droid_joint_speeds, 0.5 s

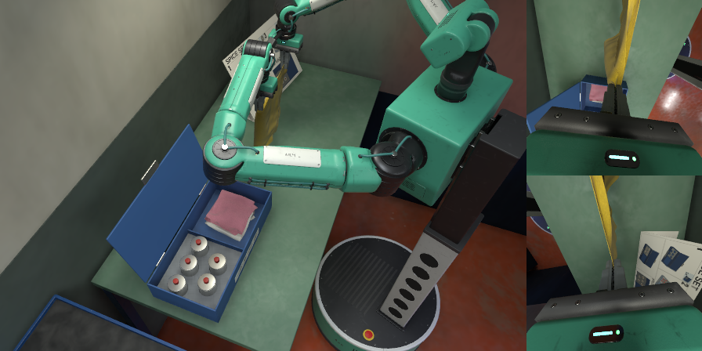R joints 122 12 -123 83 -54 72 -53, 628 -31 1209, -1 0 -100, 94 33 -1, 2. L joints 99 45 -87 108 -81 96 -6, 548 196 1207, 0 -1 -100, -94 -34 0, 2. Torso joints 761. Base. Camera -140 946 2135, 42 -46 -78, -75 -66 -1

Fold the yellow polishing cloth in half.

[0.00, -0.03, 0.02, 0.00, 0.01, 0.00, 0.03, 1.00, 0.00, -0.05, 0.00, -0.03, 0.00, 0.00, 0.02, 1.00, 0.000, 0.000, 0.000, 0.000]
